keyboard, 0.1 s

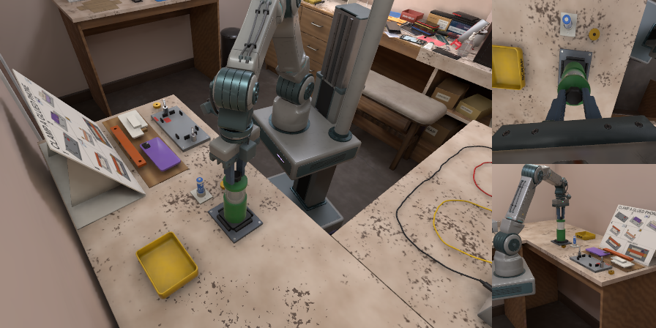R -10 505 472, 0 100 0, 65 0 76, 26. Camera 1532, 2 70 71, 100 -3 0

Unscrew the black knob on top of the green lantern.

> q12 x26
